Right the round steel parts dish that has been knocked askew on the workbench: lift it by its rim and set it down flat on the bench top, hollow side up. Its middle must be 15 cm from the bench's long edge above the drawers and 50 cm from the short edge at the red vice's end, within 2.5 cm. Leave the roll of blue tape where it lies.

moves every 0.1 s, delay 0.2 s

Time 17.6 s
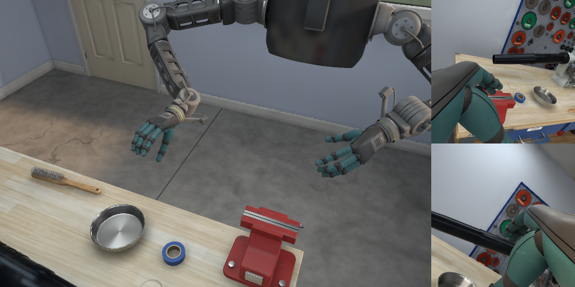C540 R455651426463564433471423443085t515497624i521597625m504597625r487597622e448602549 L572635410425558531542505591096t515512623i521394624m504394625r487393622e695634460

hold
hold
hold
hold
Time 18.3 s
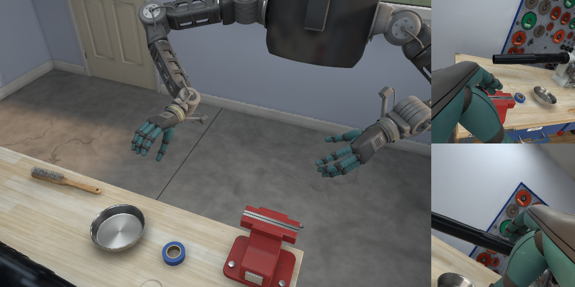C540 R455651426463564433471423443085t515497624i521597625m504597625r487597622e448601549 L572635410425558531542505591096t515512623i521394624m504394625r487393622e695634460

done
